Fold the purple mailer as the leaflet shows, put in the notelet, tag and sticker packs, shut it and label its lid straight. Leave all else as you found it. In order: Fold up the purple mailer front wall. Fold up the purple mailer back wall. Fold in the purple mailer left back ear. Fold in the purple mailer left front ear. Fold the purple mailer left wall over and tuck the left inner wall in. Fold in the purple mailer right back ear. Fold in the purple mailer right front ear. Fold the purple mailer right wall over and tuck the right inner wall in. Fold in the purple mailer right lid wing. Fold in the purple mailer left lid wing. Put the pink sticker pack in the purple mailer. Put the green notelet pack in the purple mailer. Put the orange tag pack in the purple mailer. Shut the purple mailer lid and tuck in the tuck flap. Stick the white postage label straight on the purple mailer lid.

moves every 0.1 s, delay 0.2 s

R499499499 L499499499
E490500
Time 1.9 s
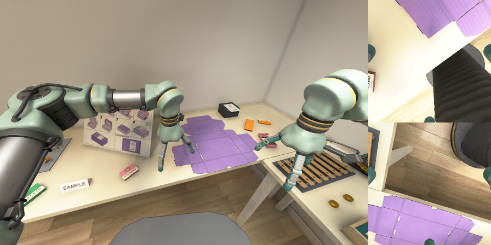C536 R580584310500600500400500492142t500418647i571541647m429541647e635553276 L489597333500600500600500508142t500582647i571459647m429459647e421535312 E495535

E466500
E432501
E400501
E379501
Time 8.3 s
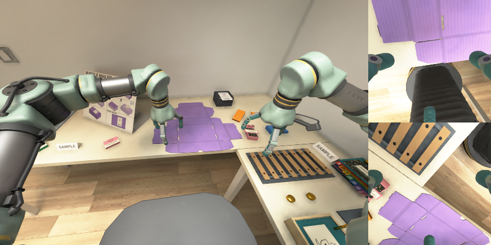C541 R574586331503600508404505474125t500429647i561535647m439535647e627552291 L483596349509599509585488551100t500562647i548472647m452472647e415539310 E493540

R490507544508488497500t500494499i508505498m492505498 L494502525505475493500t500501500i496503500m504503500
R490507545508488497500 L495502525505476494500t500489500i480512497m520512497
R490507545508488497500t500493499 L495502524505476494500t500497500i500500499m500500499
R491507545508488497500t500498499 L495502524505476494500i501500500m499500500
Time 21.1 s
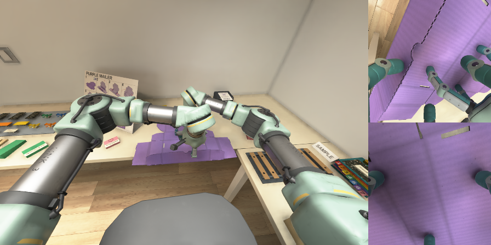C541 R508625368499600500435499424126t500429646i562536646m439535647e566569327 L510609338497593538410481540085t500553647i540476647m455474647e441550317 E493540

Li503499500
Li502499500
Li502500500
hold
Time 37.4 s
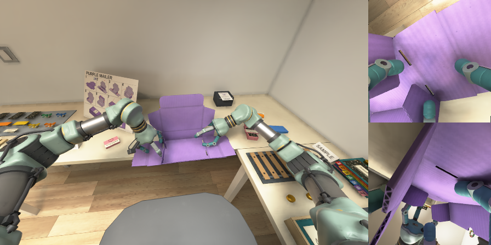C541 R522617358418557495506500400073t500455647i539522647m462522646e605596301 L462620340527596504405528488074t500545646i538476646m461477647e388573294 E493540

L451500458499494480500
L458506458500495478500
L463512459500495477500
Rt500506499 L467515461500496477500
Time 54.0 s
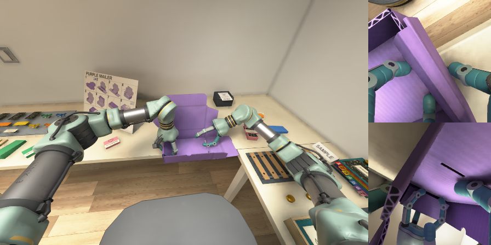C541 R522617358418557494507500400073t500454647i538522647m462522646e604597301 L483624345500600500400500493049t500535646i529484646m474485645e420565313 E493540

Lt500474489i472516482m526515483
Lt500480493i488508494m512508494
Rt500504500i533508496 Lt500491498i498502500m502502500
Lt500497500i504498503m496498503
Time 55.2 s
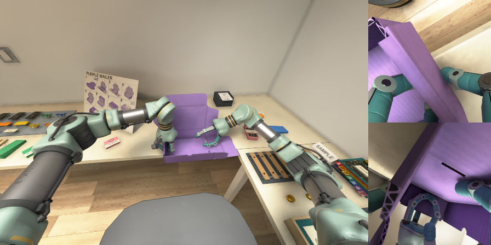C541 R523617358418557495506499400074t500455647i539523646m462522646e605597301 L481625345500600500400499492005t500522643i505501637m495501636e420565313 E493540

L502498499
Rt500504500 Li477509482
L501499499
hold
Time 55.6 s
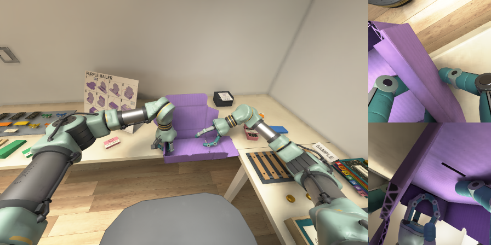C541 R523617358418557495506499400074t500455647i539523646m462522646e605597301 L481625345500600500400500492004t500521644i505501638m495500637e419565312 E493540

L501498500
L501498500t500473483
L500498500
Ri532508497
Ri532508498 L500498499t500471483i475512479m524512481
hold
L500497499m524512480
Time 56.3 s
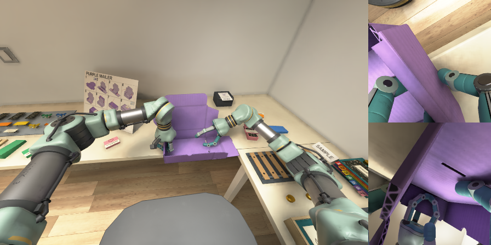C541 R523617358418557495506500400074t500455647i539523646m462522646e605597301 L480625345500600500400500492003t500519644i505499639m495499638e418565312 E493540

hold
Lt500472482i475513477
L500497500
Rt500503499
Ri531507498
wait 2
Lt500484492i485508489m515508490
Lt500498499i498501499m502501499
Lt500501500i501499500m499500500
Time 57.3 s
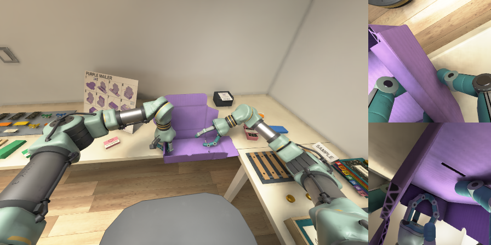C541 R523617358418557494507499400074t500455646i539522647m462522646e605597301 L480625345500600500400500492003t500519645i505499640m495499640e418565312 E493540

Lt500502500i502499500m498499500
Lt500502500i502498500m498498500
Lt500504500i507495502m493495502
Lt500506500i512492504m488492504
Lt500506501i516491505m484491506
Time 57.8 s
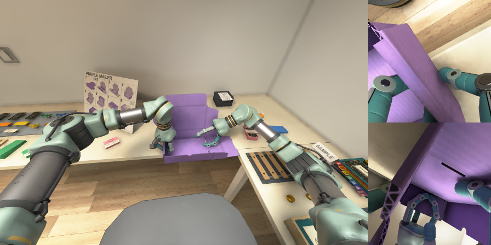C541 R523617358418557494507499400074t500455646i539522647m462522646e604597301 L480624345500600500400500492010t500523645i508496641m493497640e418564312 E493540

Rt500504500 Lt500502501i516491505m484491506
Lt500499501i513493504m487492504
Li509495502m491495502
L499499499m501501500
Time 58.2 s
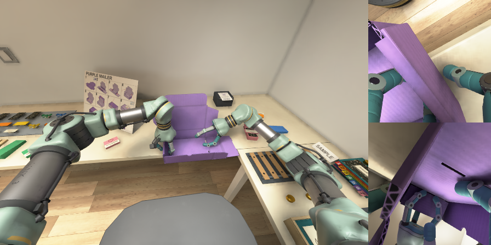C541 R523617358418557494507499400074t500455647i539522647m462522646e604597301 L480624345500600500400500492040t500528646i524486646m476486647e418564312 E493540

L499497499i502500500m505503499
Ri531507497 L500494499i500501500m506504499
L500490499i495504500m505504499
L500487499i494504499m504504499
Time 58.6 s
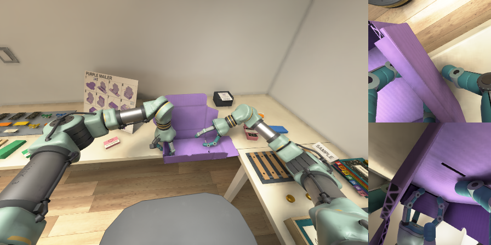C541 R523617358418557494507499400073t500455647i539523647m462522646e604597301 L480624345500600500400500492045t500527647i530482648m474484647e418564312 E493540

L500481499i494503499m503503499
L499472499i496502499m503503499
L498463499i497502499m502502499
L496457499i499501500
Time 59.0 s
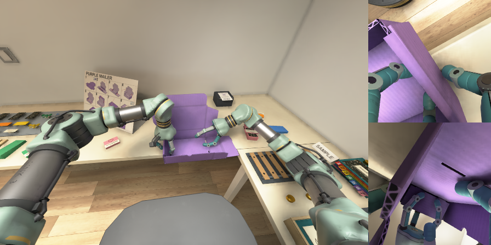C541 R523617358418557494507499400073t500455647i539523647m462522646e604597301 L480620345500600500400500493038t500527647i524486647m478487647e418561312 E493540

Rt500504499 L492462499
L484474498m500501500
L481490498m498499500
L484505498
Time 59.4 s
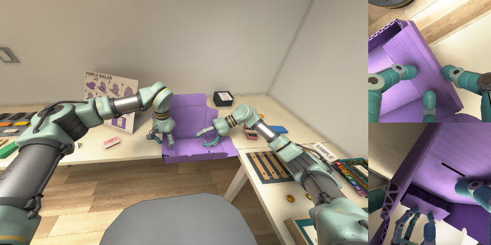C541 R522617358418557494507499400073t500455647i539523647m462522646e604597301 L479608345500600500400500492036t500527647i523487647m479488646e416553312 E493540

L491515498
L496521499
L497523499
L497523500m500499501
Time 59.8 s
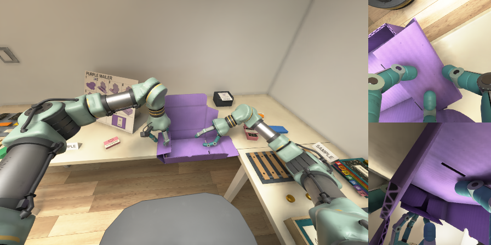C541 R523617358418557494507500400073t500455646i539522647m462522646e604597301 L475607345501600500400501493037t500527647i522486646m477487646e413553311 E493540

Li502501502m500499502
Ri531509497 Li502502503
Li502502504m500498504
hold
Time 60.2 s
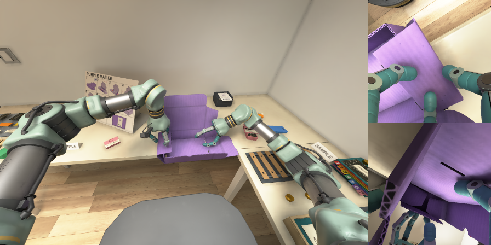C541 R522617359418557494507500400073t500454646i539521647m462522646e604597302 L475608346503600501400503493037t500527647i523486644m477487644e412555312 E493540

Lm499498504
Rt500505500 Li501503504
Ri531510497 Li501503504m498498504
L496518498i501503504m497498504
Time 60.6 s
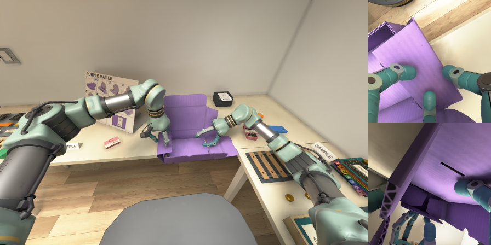C541 R522617359418557494507500400073t500455647i539522647m462522646e604597302 L476608346503600501400504493037t500527647i523486645m478487646e412555312 E493540

L497512497i501503504
L497507497498499504500
L498501497i502504503m496497503
L499500497499499503500
L499500497
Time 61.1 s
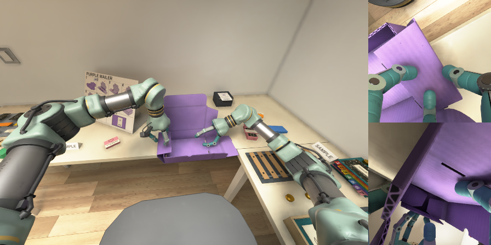C541 R522617358418557494507500400073t500455647i539523647m462522646e604597302 L475607345502600500400502492036t500527647i521486648m478487648e413553311 E493540

Rt500503499 Li504503501m497497501
Li504502500m497497500
Li504500500
hold
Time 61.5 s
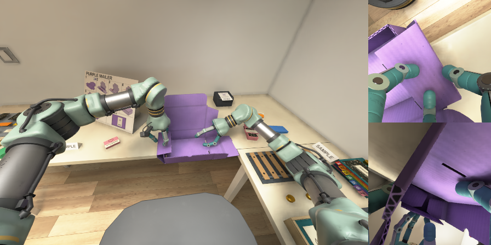C541 R523617358418557494507500400073t500456647i539523647m462522646e604597301 L475607344501600500400501491037t500527647i523489649m477486648e413553311 E493540

Ri531508498 Li503498500m498498500
Li502498499
Rt500502500i531507498 L500501498500499500500t500503500i504496499m496498499
L498502493502495495500t500511500i512491499m488493499
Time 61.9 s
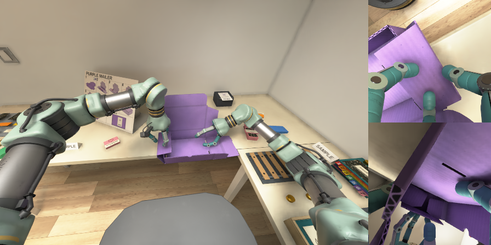C541 R523617358418557494507500400073t500455646i539523647m462522646e604597301 L475607344500600500400500491038t500527647i525489648m476485647e413553311 E493540

L496503487503490491500t500518500i516489499m480488498
L495503480504487488500i516489499m479488498
L498503474504486488500i514490499m491495499
L501503472505487489500m501501501
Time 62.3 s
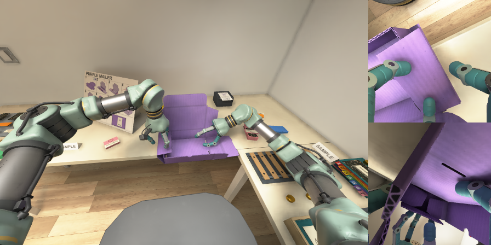C541 R522617358418557494507500400073t500455647i539523647m462522646e604597301 L475607341507600502402507484071t500543647i536480646m459476646e408557309 E493540

L504503471505489490500i507495500
L505503470506491492500i504498500m504503501
L504503470508492493500i498502501
L504505471511494496500i495504501m503502500
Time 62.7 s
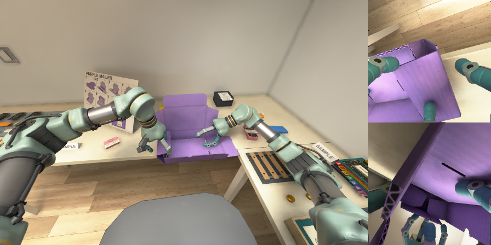C541 R523617358418557494507500400074t500455647i539523647m462522646e605597301 L476608333517598509406519472081t500545647i545473646m459476647e401564305 E493540

L503506474514495498500i494504501
Ri531507498 L503507480518497500500
L502508487520498502500m503501500
L503507498518500503500
